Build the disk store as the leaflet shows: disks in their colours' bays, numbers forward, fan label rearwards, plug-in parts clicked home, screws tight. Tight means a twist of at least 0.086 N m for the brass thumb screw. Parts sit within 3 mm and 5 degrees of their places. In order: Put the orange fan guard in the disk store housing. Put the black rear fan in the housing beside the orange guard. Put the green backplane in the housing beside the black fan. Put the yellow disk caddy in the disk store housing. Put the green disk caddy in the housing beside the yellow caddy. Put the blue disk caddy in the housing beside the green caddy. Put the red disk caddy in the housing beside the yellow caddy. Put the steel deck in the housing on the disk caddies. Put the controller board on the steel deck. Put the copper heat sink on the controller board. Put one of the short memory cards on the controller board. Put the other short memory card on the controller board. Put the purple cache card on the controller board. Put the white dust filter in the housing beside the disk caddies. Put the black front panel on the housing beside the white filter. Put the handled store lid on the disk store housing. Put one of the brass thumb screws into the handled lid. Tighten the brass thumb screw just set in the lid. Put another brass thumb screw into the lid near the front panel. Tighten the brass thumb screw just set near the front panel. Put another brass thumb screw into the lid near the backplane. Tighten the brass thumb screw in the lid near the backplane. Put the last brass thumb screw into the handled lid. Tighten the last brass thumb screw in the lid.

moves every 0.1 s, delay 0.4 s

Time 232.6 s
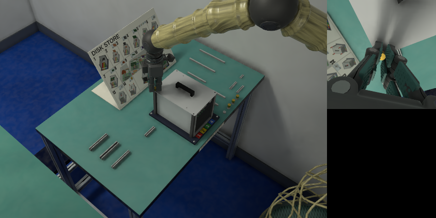C551 R490752485500600499519499402010e566619429

hold
hold
R500498499501492500509
R500498499501482500500
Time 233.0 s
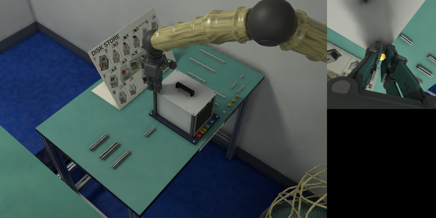C551 R490752485500600500461500408009e565625420

R501499500500467499500
R501501500500453499500
R500501501500447500500
R501500500500446500500
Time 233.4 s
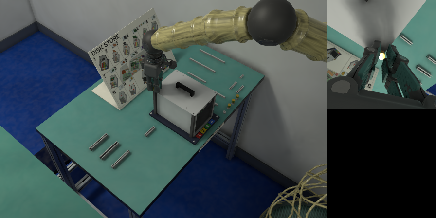C551 R490751485500600500468500405019e565625420

R501499499500445500500
R500499499500445500500
R500499500500446500500
R500500500500446500500
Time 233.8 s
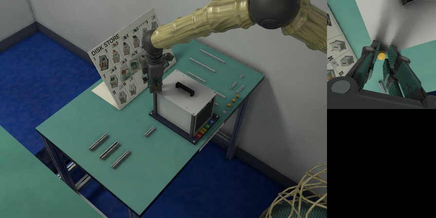C551 R490751485500600500537500407019e567619430

R500499500500446500500
R500499500500446500500
R501500500500445499500
R500500500500445500500
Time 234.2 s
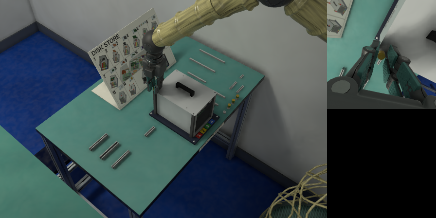C551 R490751485500600500589500455019e570613444

R500500500500446500500
R500499500500446500500
R500499500500446500500
R500500500500446500500e509505539
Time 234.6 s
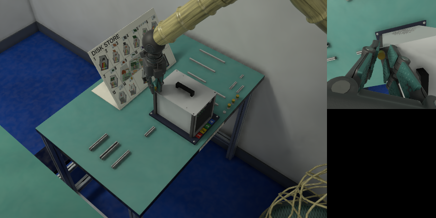C551 R490751485500600500589500545019e573610460

R501501500501446500500
R501500500501449500500
R500499499500463500500
R500499499500480500481
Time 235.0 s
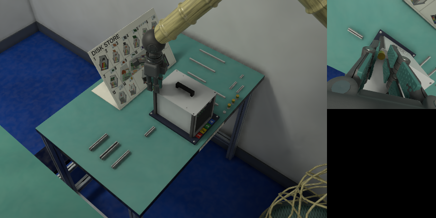C551 R490751485500600500527500596019e577610476

R500500499500498500500
R500500499500514500500
R500499500500533500500
R500499500499547500500e494494473
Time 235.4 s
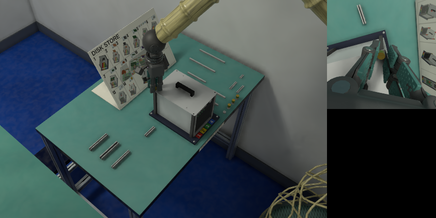C551 R490751485500600500464500593019e580612489

R500499500500553500500
R500499500500555500500
R500499500500555500500
R500499500500555500500
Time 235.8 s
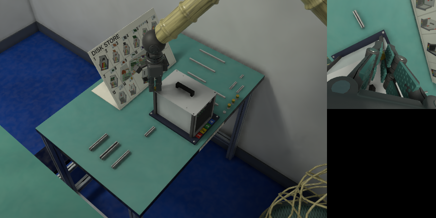C551 R490752485500600500494500600009e579612485

R500499500501554500500
R500499500501554499500e492502463
R500499500500554499500
R500499500500554500500
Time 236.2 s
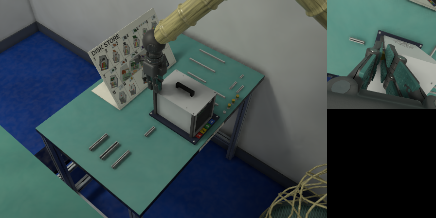C551 R490752485500600499570501572009e576609471

R500499500500554500500
R500499500501555500500
R500499500501555500500
R500499499500552500500
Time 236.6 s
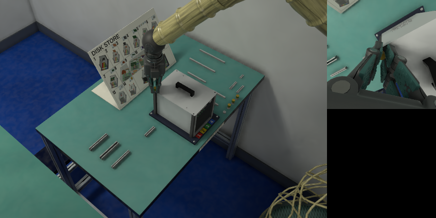C551 R490752485500600499600500497009e572610456

R500500500500484500500
hold
hold
hold
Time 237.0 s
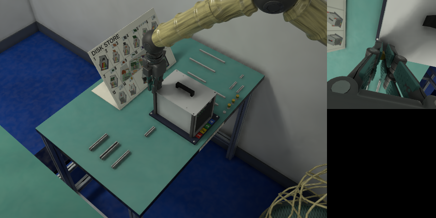C551 R490752485500600500566500425009e569614439

R500500499
R500500499500499500515
hold
hold
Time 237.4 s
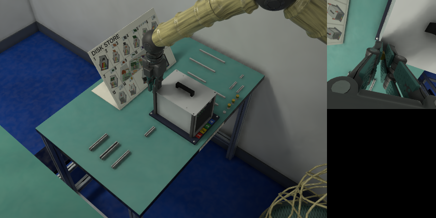C551 R490752485500600500582500442009e569614441

hold
R501497500
R501490500
R500482500
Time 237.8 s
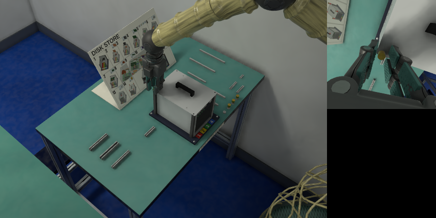C551 R490752485500600500582500443024e569614442

R500474500
R501473499
R501479499
R500487500
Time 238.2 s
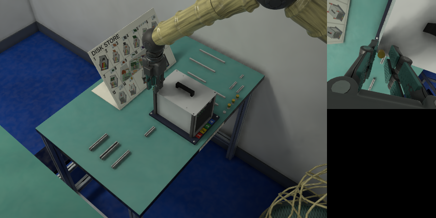C551 R490750485500600500582500443024e570613442

hold
R500498500
hold
hold
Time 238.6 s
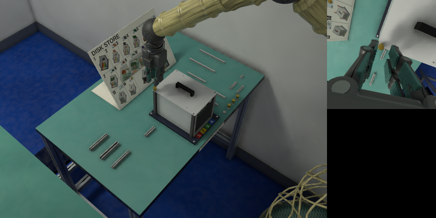C551 R491739485500600500582500443024e574607440

hold
R500500500500499500500
R501500501500498500500
R503500502500497500500
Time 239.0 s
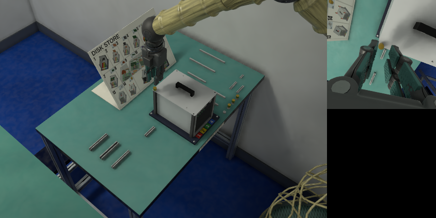C551 R491738485500600500582500443024e574607440

R505499502500495500500
R506499503500494500500e503497500
R507499504501493500500e503497499
R508499504501491500500e503496500
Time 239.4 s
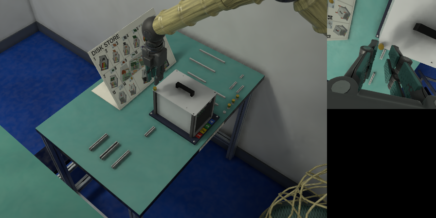C551 R491738486500600500583500445024e575607440

R509499505500489500500e504495502
R511499506500488500500e504494503
R512499506501487500500e505493503
R513498507501486500500e506493503
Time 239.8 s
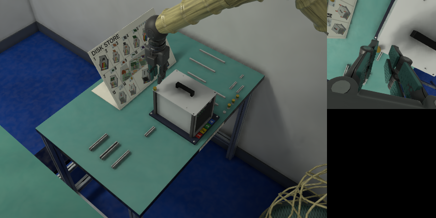C551 R493738487500600500589500453024e576605441

R514498507501485500500e507493503
R516499507500483500500e507493504
R517499507500482499500e507492504
R518499508501481499500e508491504
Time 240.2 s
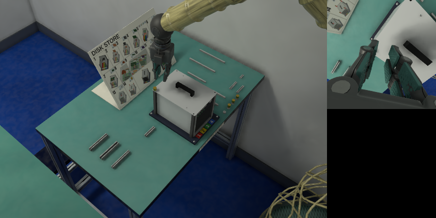C551 R498738490500600501596501471024e578602442

R519498508501480500500e508491504
R520499507501479500500e509491504
R521499507501479499500e509491505
R521499507501478499500e509491505
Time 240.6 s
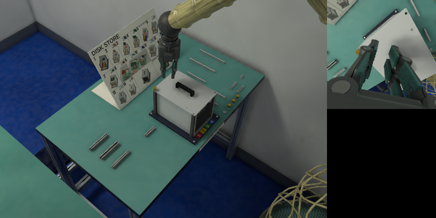C551 R505737493500600501600500497024e581599444

R522499506500477499500e510491505
R523499505500477499500e510491504
R524499505501476499500e511490504
R524500505501475499500e511490505
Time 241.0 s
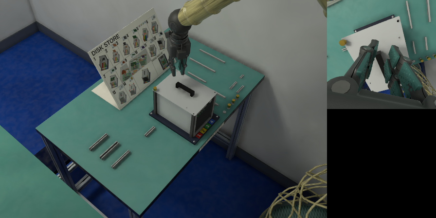C551 R514737496499600502596500529024e585595446

R524500504501475499500e511491505
R525500503500475499500e511491505
R525500502500475499500e511491505
R525500502500475499500e511491505
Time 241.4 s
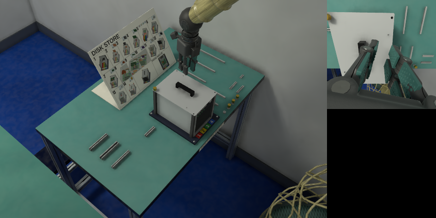C551 R524736499499600503579499561024e590591448

R524500501500475499500e511492504
R524500500500476499500e512492504
R524501500501476499500e512492504
R524500500500476499500e511492505
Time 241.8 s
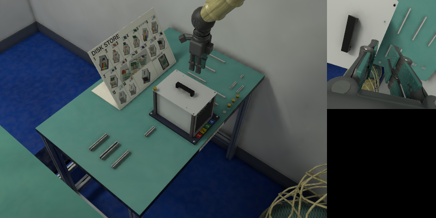C551 R535737500499600502551498586024e595586451

R523500499500476499500e511492505
R522501498500477499500e511493504
R522501497500478499500e511493503
R521500497500479499500e510493503
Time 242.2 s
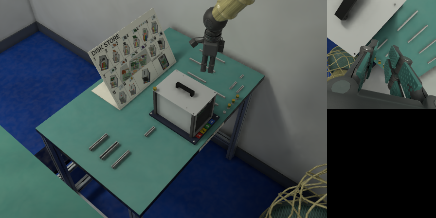C551 R546737501499600502516498599024e600582453

R520500497500479499500e510494504
R520501497500480499500e510495504
R519501497500482500500e509495503
R517501496499483500500e508495503
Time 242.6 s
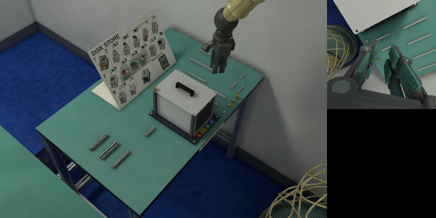C551 R555737500500600502481498598024e605579456

R516500496499484499500e508496503
R514500497500485499500e507496502
R513501497500486500500e507496502
R512501496500488500500e506497502
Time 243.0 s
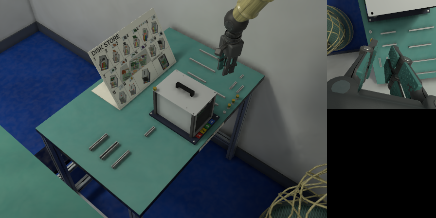C551 R564738499499600501453499588024e610576457

R511500496500489500500e506497502
R509500497500490500500e505498502
R507500498500492499500e503499501
R506500498500494499500e502499501
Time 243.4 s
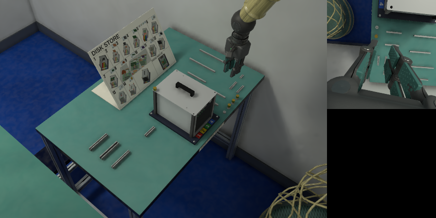C551 R570738497500600501435499576024e613575459

R505500498499496500500e502499501
R503500499499497500500e501500501
R501500499e501500500
hold
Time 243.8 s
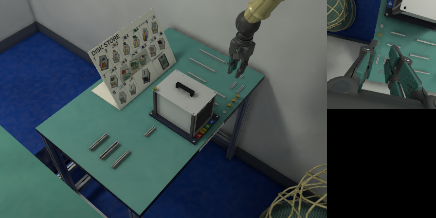C551 R574738496500600501425500566024e616573460

hold
hold
R500508500500500500510
R500518500
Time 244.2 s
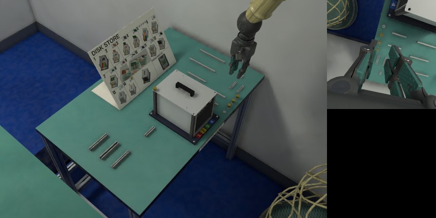C551 R575738496500600500422500563024e616573460

R500530500
R500538500
R500543500
R500545500
R500546500
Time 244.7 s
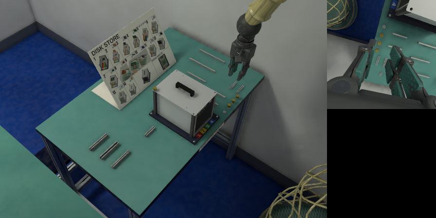C551 R575740496500600500422500563029e614575463

R500545499
R500542499
R500537500
R501528500
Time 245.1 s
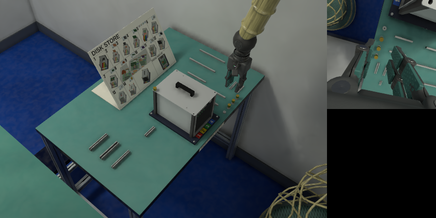C551 R575758496501600500422501563034e600587475

R501518499
R500508499
hold
hold
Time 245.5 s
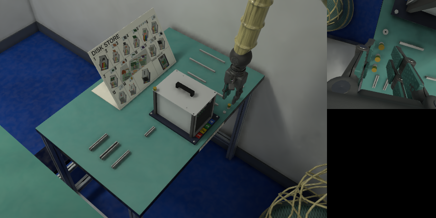C551 R575779496501600500422501563034e588602487

R500506500
R500514500501501500500
R500516500
R500513500
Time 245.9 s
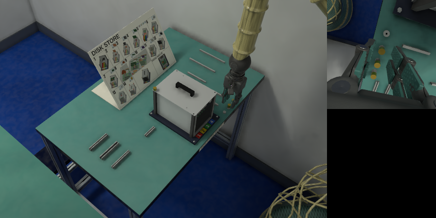C551 R575784496500600500422501563034e586606490

R500506500
hold
R500500499
R500500499500500500466
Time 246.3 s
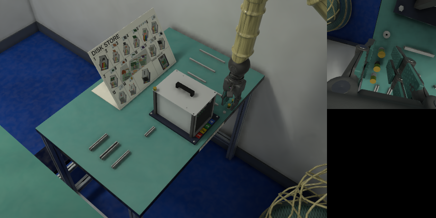C551 R575789496500600500423500564034e583611491

hold
hold
hold
hold
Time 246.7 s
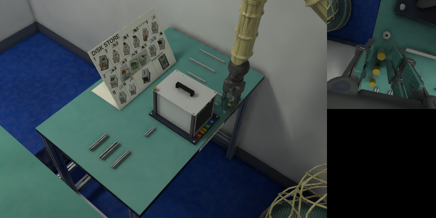C551 R575790496500600500423500564034e582612492

hold
hold
hold
R500489500
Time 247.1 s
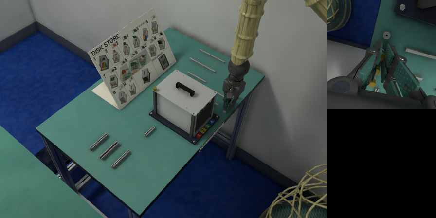C551 R575790496500600500423500564009e582612492

R500477499500499500500
R497464497500493500500
R493456495500486500500
R489453492500479500500e524461467
R486454490500474500500e524464466
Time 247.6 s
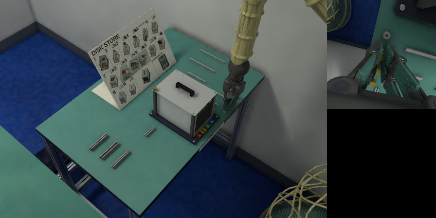C551 R575789496500600500423500564009e583611492

R485455490501472500500e527467472
R485456490501472500500e531470479
R485457490500472499500e531474485
R485461490500472499500e529478491
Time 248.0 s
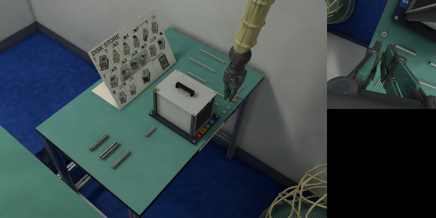C551 R572771494500600500412500547009e592595481

R484472491500472500500e521486498
R484483491500472500500
R484491491500472500500
R484495490500472500500
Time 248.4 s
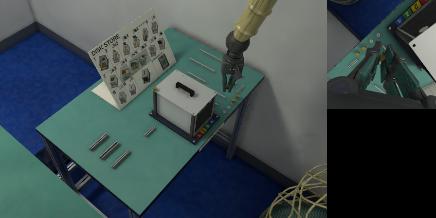C551 R565752490500600501400500507009e605582470

R485500490500472500500
R486506491500474500500
R491513495499484500500
R497517498e486510504
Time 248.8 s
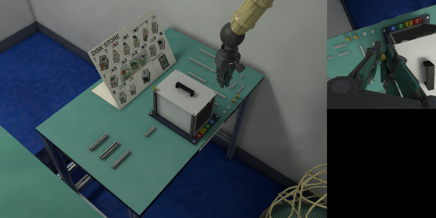C551 R558743486500600501407500464009e612578471

R500511499e490506498
Re497501498
R501499499
hold
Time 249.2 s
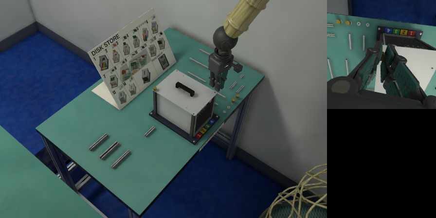C551 R553745482501600500425501434009e609581477

hold
R500503500
R501505500
R501506501
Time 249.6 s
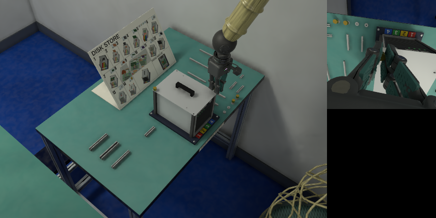C551 R553748482500600500425500434009e606583476

R500505501
R500505500
R500505500501500500500
hold
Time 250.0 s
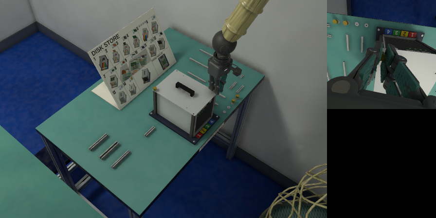C551 R553750482500600500425500434009e605583477

hold
R501504500
R501504499
hold
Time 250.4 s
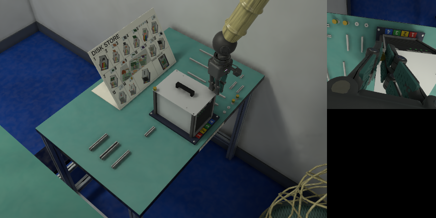C551 R553750482500600500425500434009e605583476

R501504500
R501504501
hold
R500504501
